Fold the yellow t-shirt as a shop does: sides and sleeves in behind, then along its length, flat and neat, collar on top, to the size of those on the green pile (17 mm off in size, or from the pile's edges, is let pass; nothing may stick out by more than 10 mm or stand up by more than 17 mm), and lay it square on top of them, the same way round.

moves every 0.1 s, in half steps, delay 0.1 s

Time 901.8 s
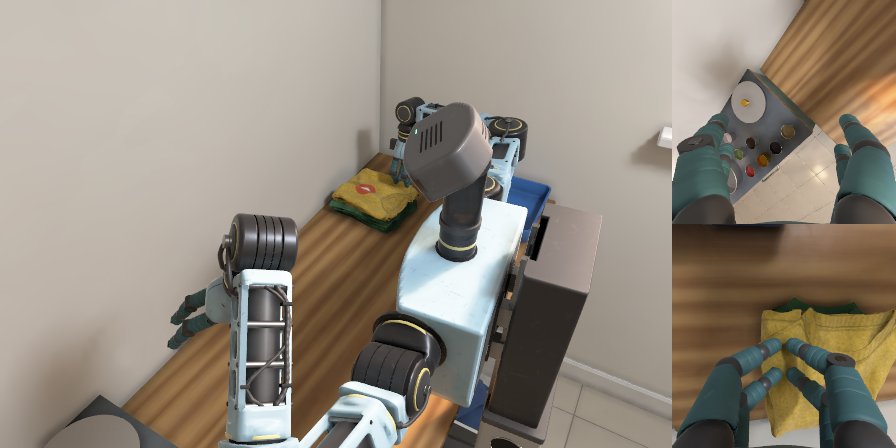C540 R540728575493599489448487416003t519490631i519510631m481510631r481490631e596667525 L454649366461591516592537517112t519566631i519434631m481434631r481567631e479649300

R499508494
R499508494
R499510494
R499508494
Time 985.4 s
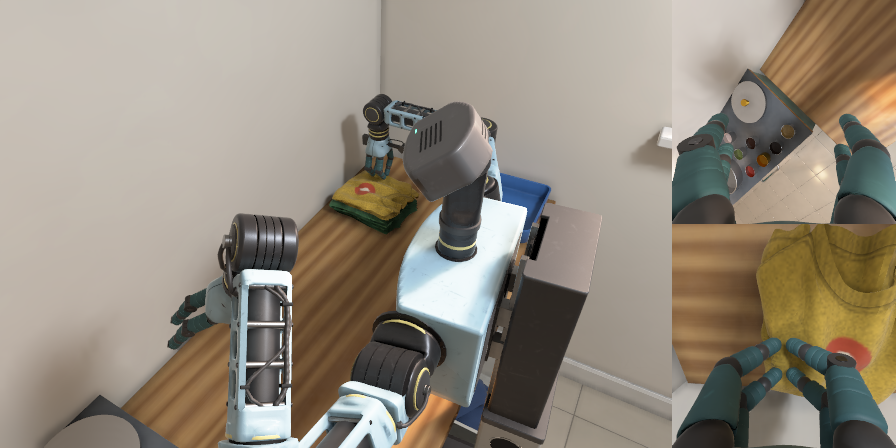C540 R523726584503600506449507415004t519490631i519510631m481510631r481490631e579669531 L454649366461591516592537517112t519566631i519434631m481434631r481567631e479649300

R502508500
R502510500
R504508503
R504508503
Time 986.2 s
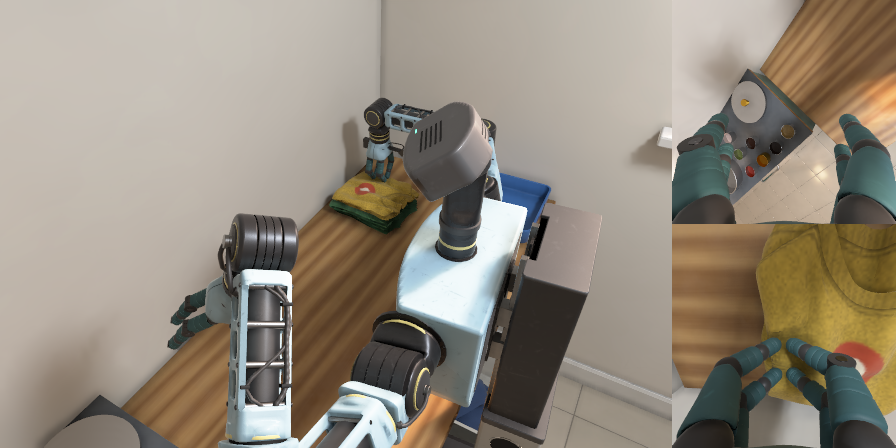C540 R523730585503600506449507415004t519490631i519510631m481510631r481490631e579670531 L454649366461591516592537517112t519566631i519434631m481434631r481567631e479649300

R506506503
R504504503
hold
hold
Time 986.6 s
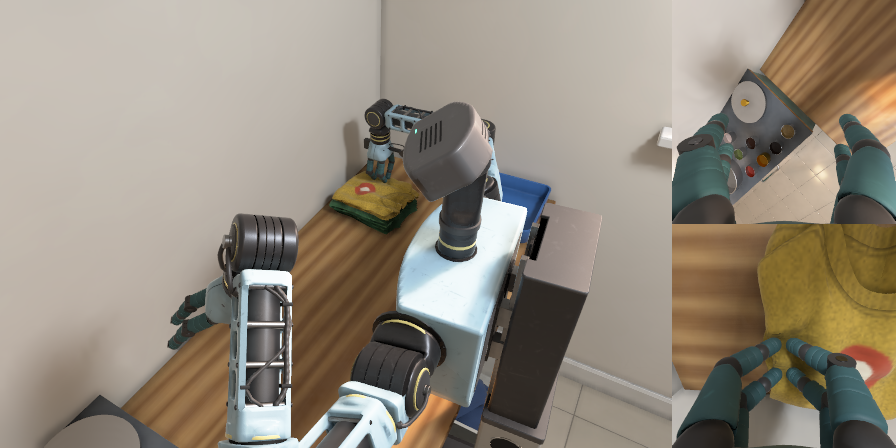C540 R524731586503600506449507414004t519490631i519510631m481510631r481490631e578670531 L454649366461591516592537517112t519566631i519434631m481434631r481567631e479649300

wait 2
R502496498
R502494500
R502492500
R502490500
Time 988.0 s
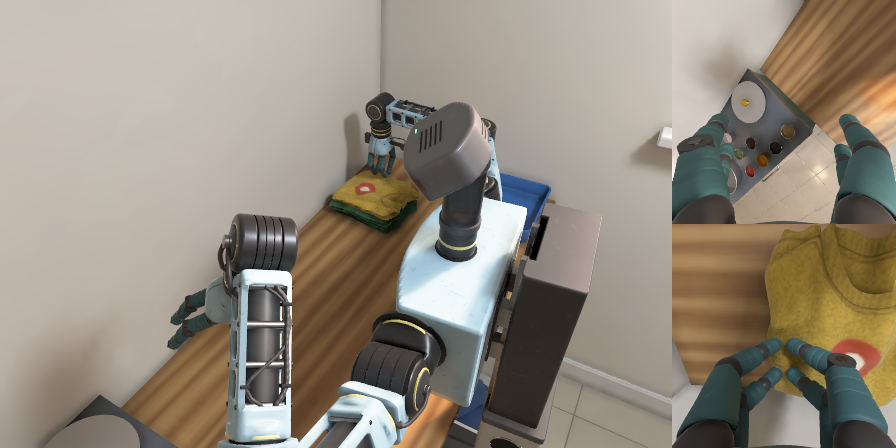C540 R525726586502600504448505414004t519490631i519510631m481510631r481490631e579669531 L454649366461591516592537517112t519566631i519434631m481434631r481567631e479649300

R522488504486500508500
R524492504486500510500
R530496505484500509500
R533500506482500509500
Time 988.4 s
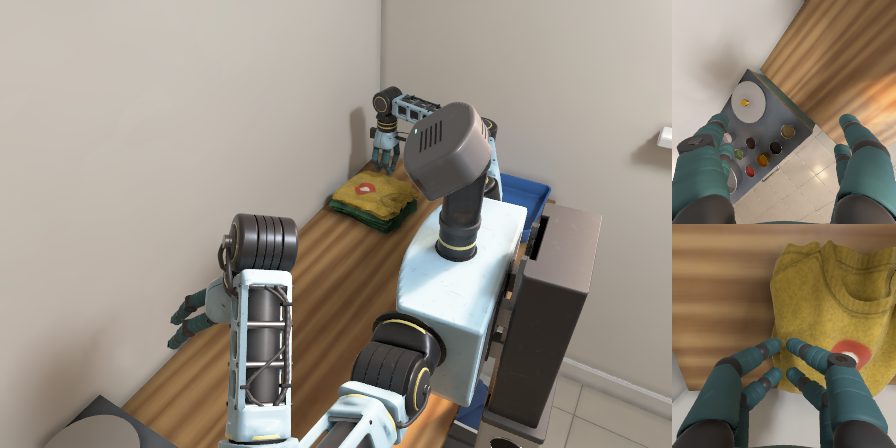C540 R528724587497600496448496414004t519490631i519510631m481510631r481490631e579669531 L454649366461591516592537517112t519566631i519434631m481434631r481567631e479649300

R535502506482500509500
R535502506482500511500
R535502506482500511500
R533502506482500511500
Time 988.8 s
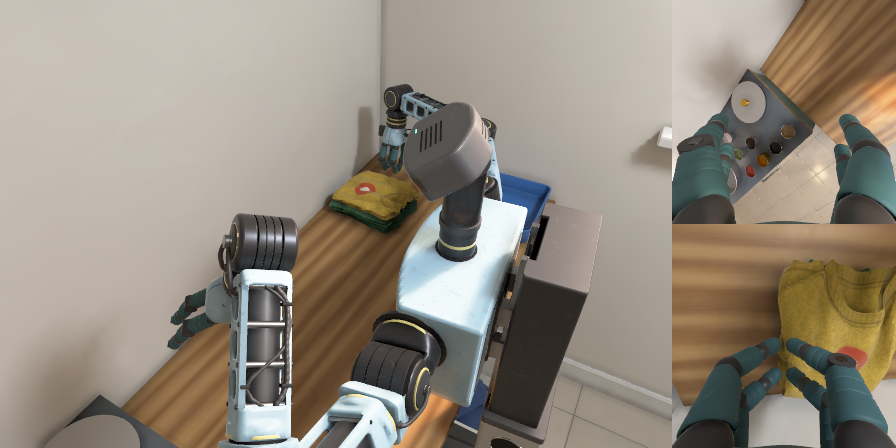C540 R533724588492599486449483416004t519490631i519510631m481510631r481490631e578669531 L454649366461591516592537517112t519566631i519434631m481434631r481567631e479649300

R530504505484500509500
R526508503486500510500
R524512502488500508500
R520516502488500508500
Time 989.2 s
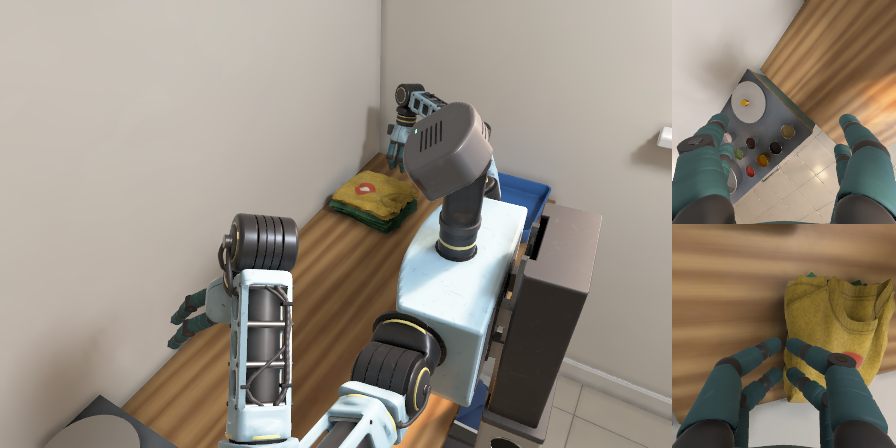C540 R538725589485596476450472418004t519490631i519510631m481510631r481490631e575670531 L454649367461591516592537517112t519566631i519434631m481434631r481567631e479649300

R520518502489500506500
R516518499489500504500
R511512498493500503500
hold
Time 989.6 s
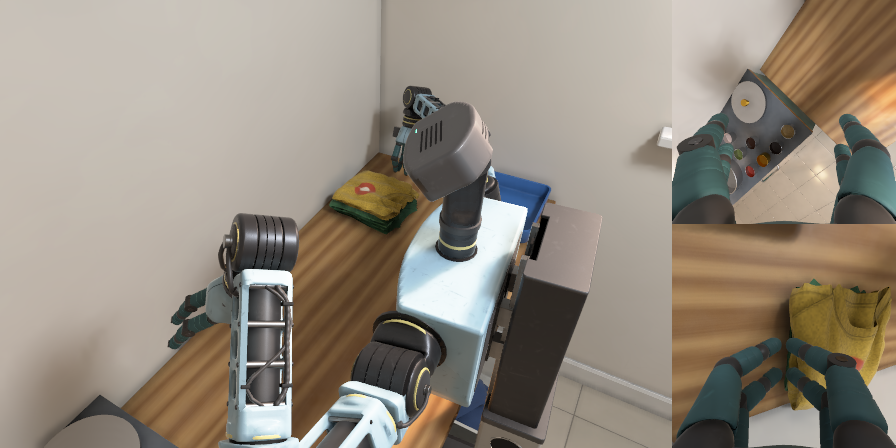C540 R541728590481593469452464420004t519490631i519510631m481510631r481490631e568672532 L454649367461591516592537517112t519566631i519434631m481434631r481567631e479649300

hold
hold
hold
hold
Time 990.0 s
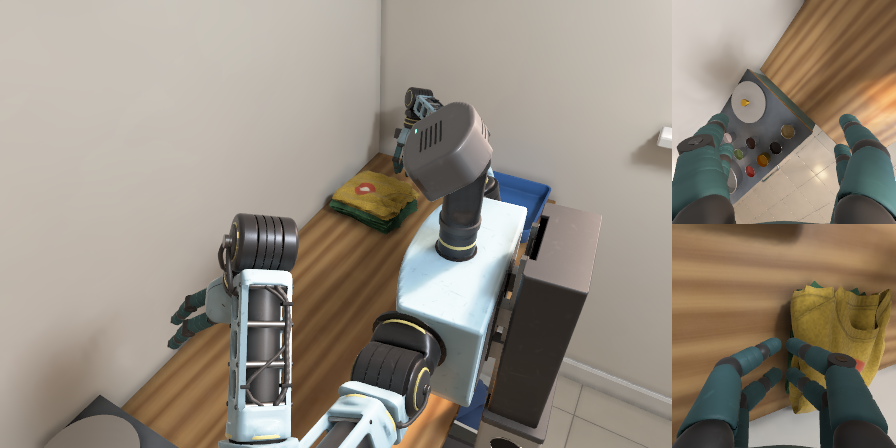C540 R542729589481593468452462421004t519490631i519510631m481510631r481490631e565672532 L454649366461591516592537517112t519566631i519434631m481434631r481567631e479649300

R500500498
R500504498
R500508498
R500512498
R500512498
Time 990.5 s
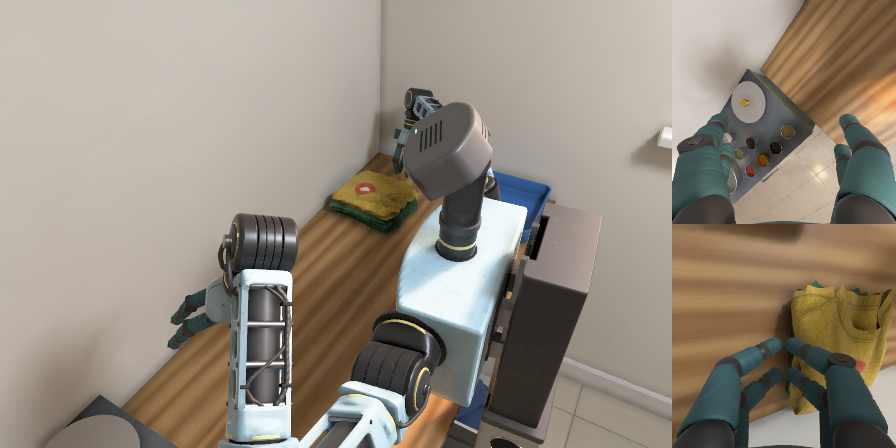C540 R542730590481593468452462421004t519490631i519510631m481510631r481490631e564672532 L454649366461591516592537517112t519566631i519434631m481434631r481567631e479649300

R502512498500498500500
R500512498
R500512498
R500512498
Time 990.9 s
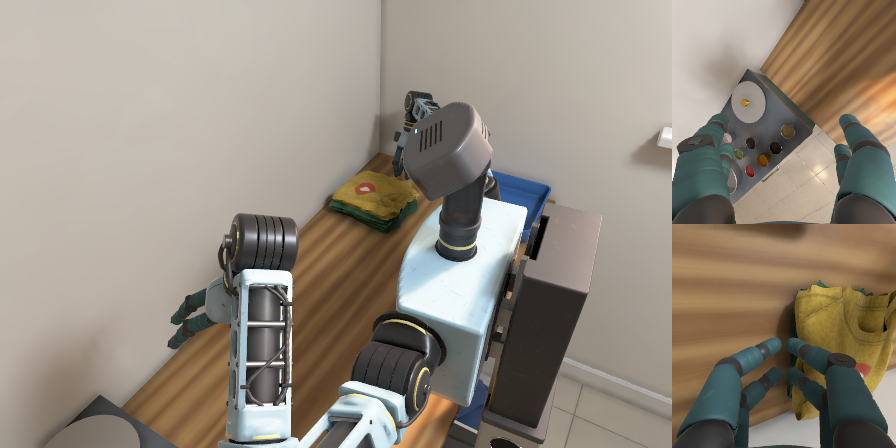C540 R542732589481593468453462420004t519490631i519510631m481510631r481490631e561673532 L454649367461591516592537517112t519566631i519434631m481434631r481567631e479649300

R501510496
R501510496e508504499
R501508496e520504500
R499508494e529506499
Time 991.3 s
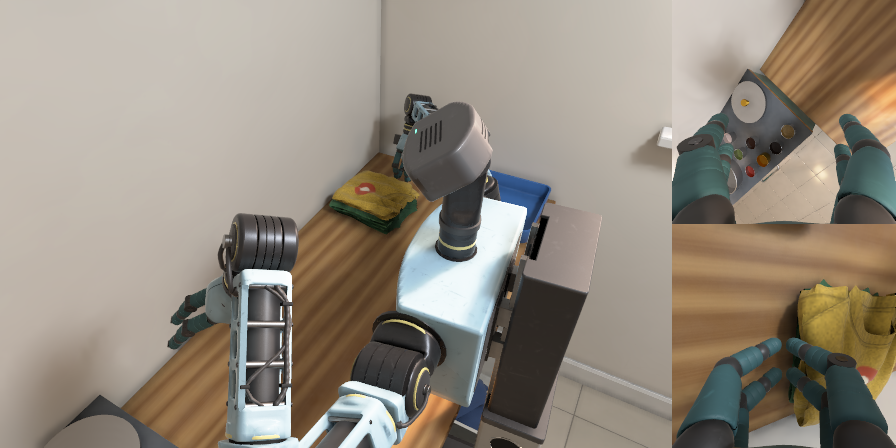C540 R542734589481593468453463420004t519490631i519510631m481510631r481490631e560674531 L454649367461591516592537517112t519566631i519434631m481434631r481567631e479649300

R497506491e535506498
R497502491e539504497
R497498491e535500496
R498498489e529500497
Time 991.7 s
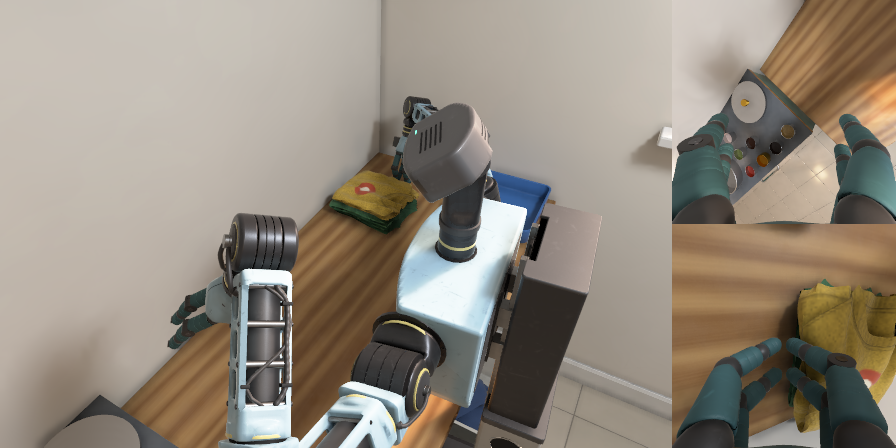C540 R541736589481593468453462420004t519490631i519510631m481510631r481490631e565675532 L454649367461591516592537517112t519566631i519434631m481434631r481567631e479649300

R496498489
R496498489
R496498491
R496498491
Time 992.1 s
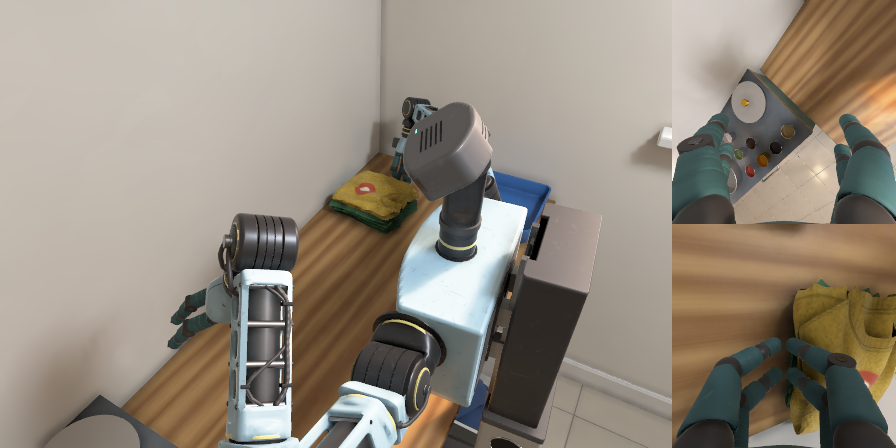C540 R541736587481593468453463420004t519490631i519510631m481510631r481490631e570675531 L454649366461591516592537517112t519566631i519434631m481434631r481567631e479649300

R497498491
R498498489
R498496489
R496496489
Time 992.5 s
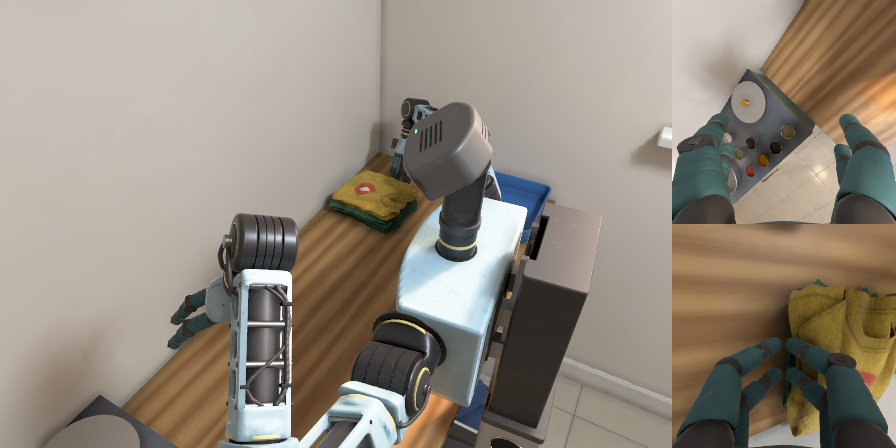C540 R540736586481593468453463420004t519490631i519510631m481510631r481490631e572675531 L454649367461591516592537517112t519566631i519434631m481434631r481567631e479649300

R497496491
R497498491
hold
hold
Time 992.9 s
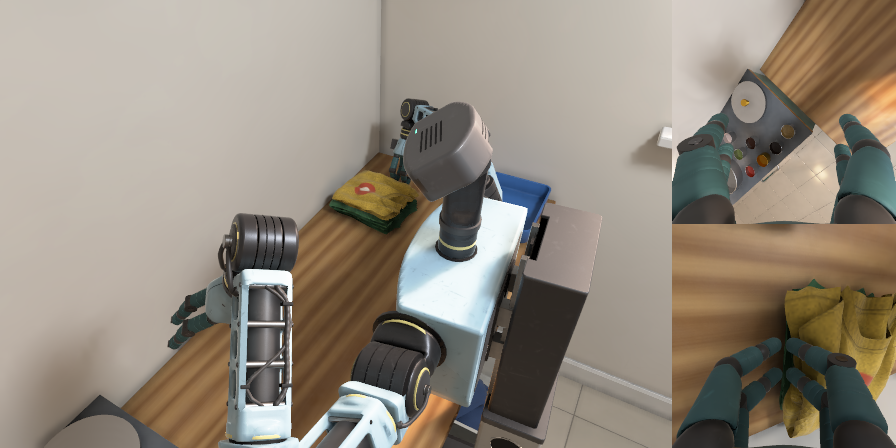C540 R539735585481593468453462420004t519490631i519510631m481510631r481490631e575674531 L454649367461591516592537517112t519566631i519434631m481434631r481567631e479649300

hold
hold
R502498500
hold
R504496503
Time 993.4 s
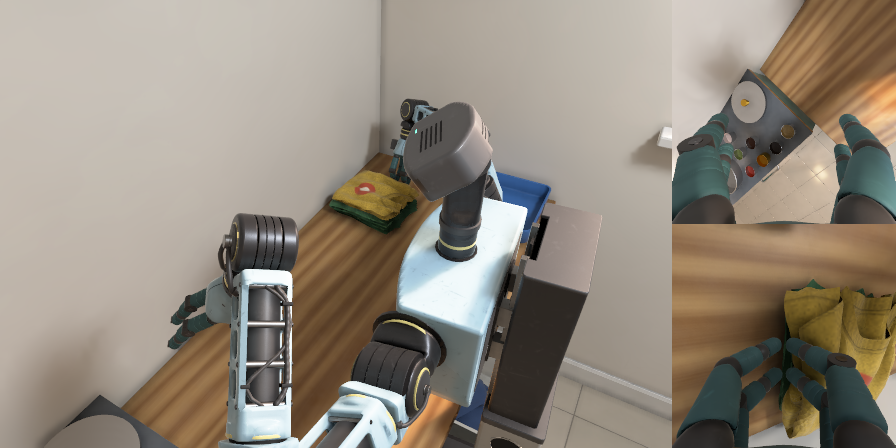C540 R539735585481593467453462420004t519490631i519510631m481510631r481490631e575674531 L454649367461591516592537517112t519566631i519434631m481434631r481567631e479649300

R504494503
R504490503
R502490502502500500500
R502486500504500499500
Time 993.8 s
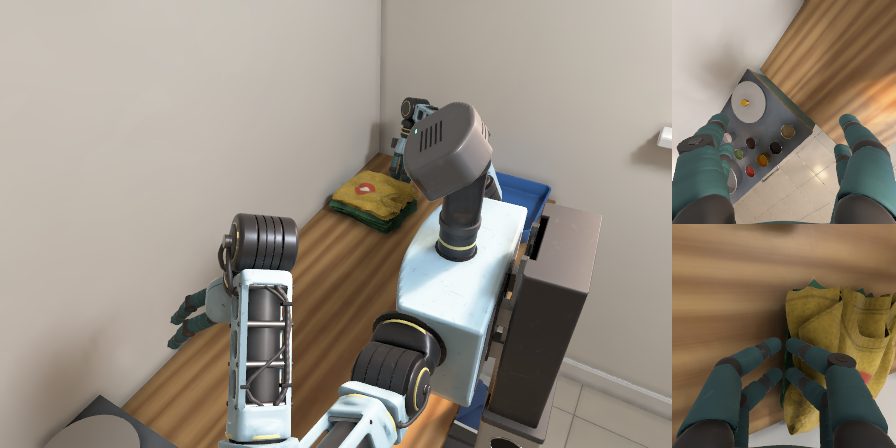C540 R540735586481593468453462420004t519490631i519510631m481510631r481490631e574674531 L454649367461591516592537517112t519566631i519434631m481434631r481567631e479649300

R502482500507502497500
R500476498507502495500
R500472498509504496500
R498470498509502496500
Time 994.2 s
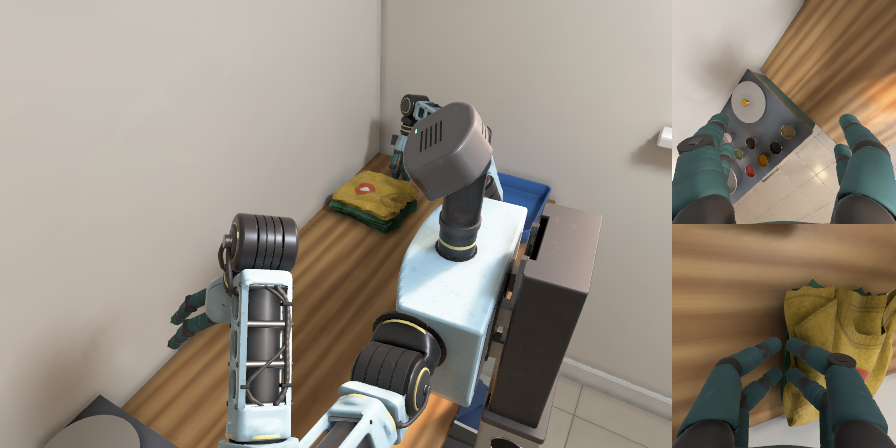C540 R540732586483594471451466420004t519490631i519510631m481510631r481490631e576673531 L454649367461591516592537517112t519566631i519434631m481434631r481567631e479649300

R500468498509502496500
R497470495509502496500
R495472493509502496500
R494474491511500494500
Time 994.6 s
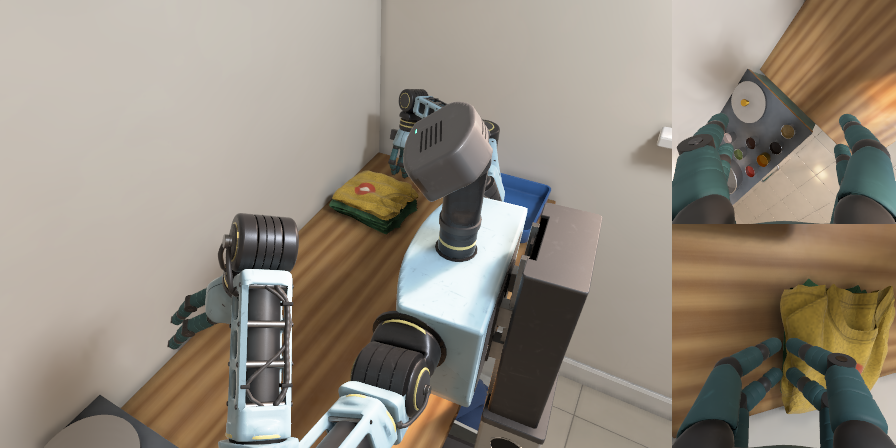C540 R539727586485596476449472418004t519490631i519510631m481510631r481490631e581670530 L454649367461591516592537517112t519566631i519434631m481434631r481567631e479649300

R490474486509500494500
R489474484509500494500
R486474479509500496500
R486476477509500496500
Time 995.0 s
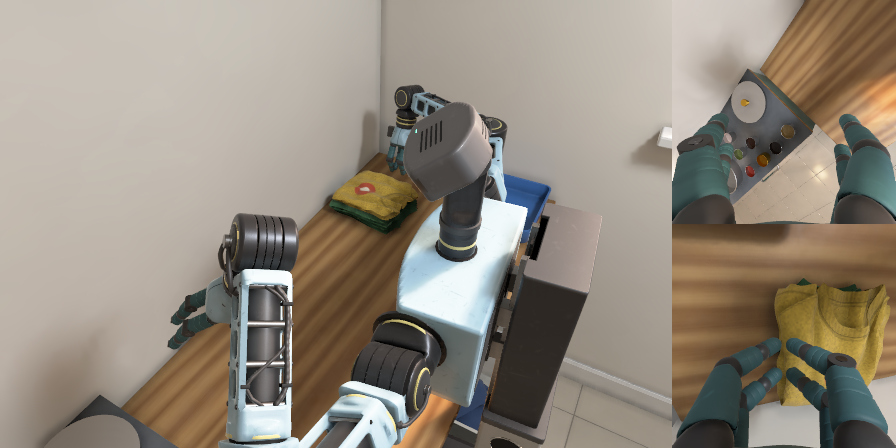C540 R538723584489598482448479417004t519490631i519510631m481510631r481490631e584668529 L454649367461591516592537517112t519566631i519434631m481434631r481567631e479649300

R484478475509500496500
R484480475507500495500
R486482475507500495500
R491488482
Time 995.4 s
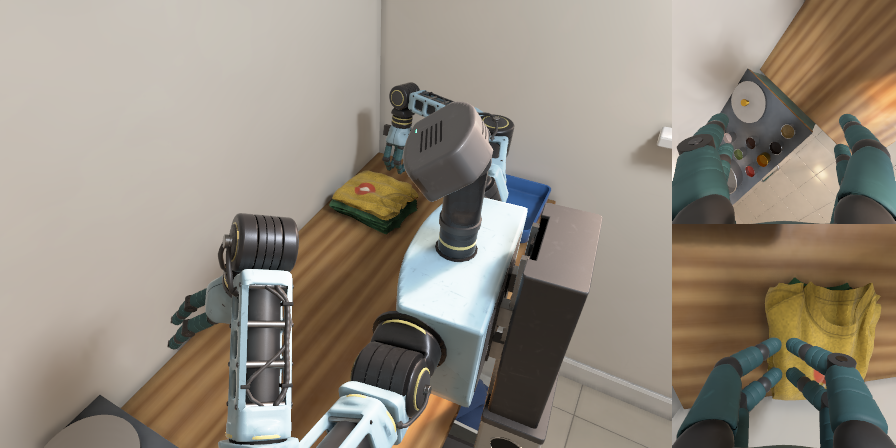C540 R535719580492599487448485416004t519490631i519510631m481510631r481490631e588666528 L454649366461591516592537517112t519566631i519434631m481434631r481567631e479649300

hold
hold
R500498498
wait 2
R494498491502500498500
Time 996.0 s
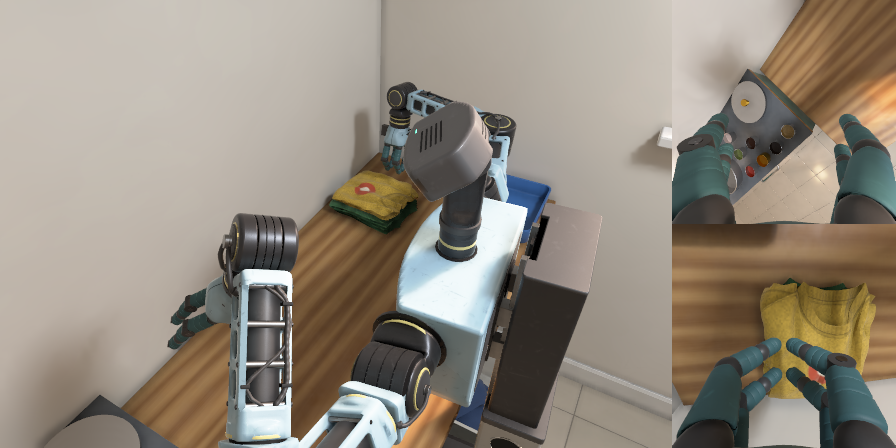C540 R534718579493599489448486416004t519490631i519510631m481510631r481490631e589666528 L454649367461591516592537517112t519566631i519434631m481434631r481567631e479649300

R485496483505500497500
R476494477509500496500
R470494472511500494500
R465494469511500494500
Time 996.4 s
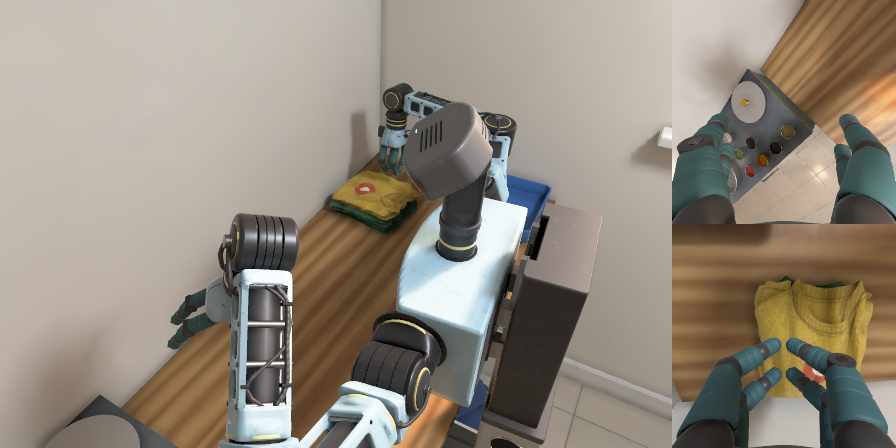C540 R531718577495600492447490416004t519490631i519510631m481510631r481490631e589666528 L454649367461591516592537517112t519566631i519434631m481434631r481567631e479649300

R463494467511500494500
R460496462512500492500
R460496460514500492500
R458498460514500490500
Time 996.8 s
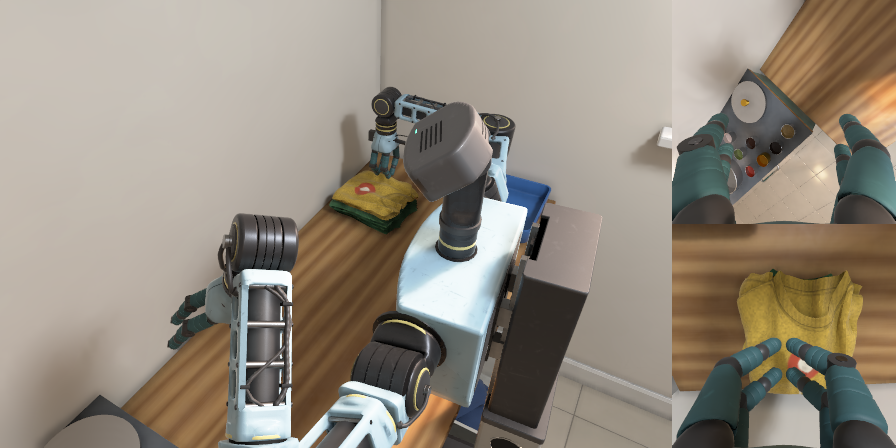C540 R525717571499600499447499415004t519490631i519510631m481510631r481490631e588666528 L454649366461591516592537517112t519566631i519434631m481434631r481567631e479649300

R457498458514500490500
R453498457514500490500
R453498457516500491500
R451500455516500491500
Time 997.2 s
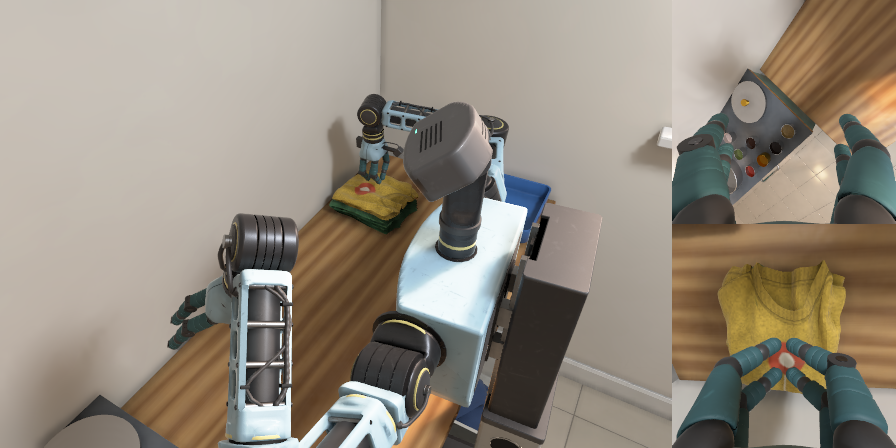C540 R517717564505600508447509416004t519490631i519510631m481510631r481490631e585668529 L454649366461591516592537517112t519566631i519434631m481434631r481567631e479649300

R451502455516498491500
R451504455516498491500
R453508455516500491500
R455512457514500492500e454512506
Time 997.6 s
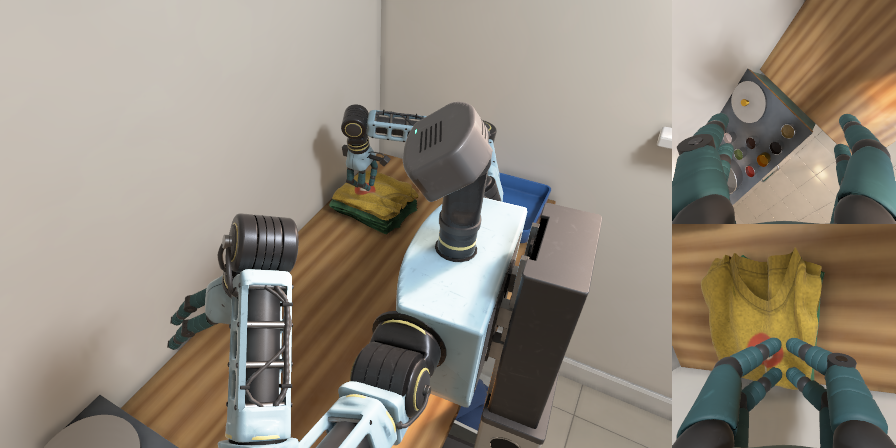C540 R509718557511598517449520417004t519490631i519510631m481510631r481490631e578670531 L454649366461591516592537517112t519566631i519434631m481434631r481567631e479649300

R458514460514500492500
R464516463514500492500
R468518466514500492500
R473522471511500494500
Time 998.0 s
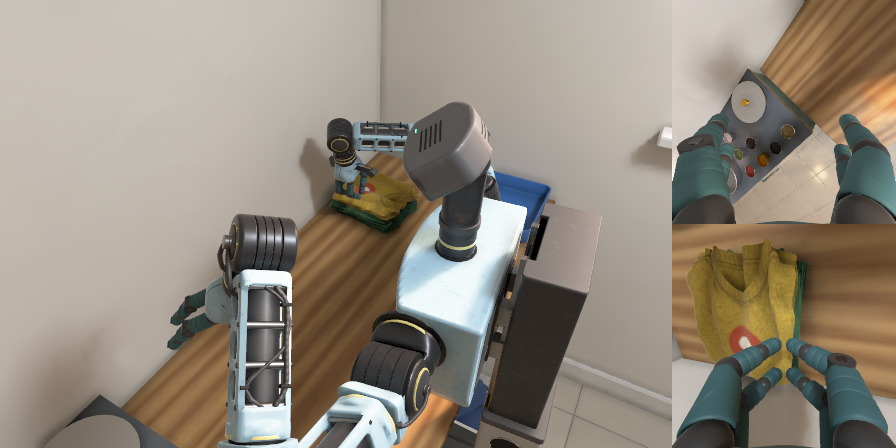C540 R502720551516595525450530419004t519490631i519510631m481510631r481490631e570672532 L454649366461591516592537517112t519566631i519434631m481434631r481567631e479649300

R478524476509500496500
R483528481507500495500
R487526483505500497500
R494520491504500499500
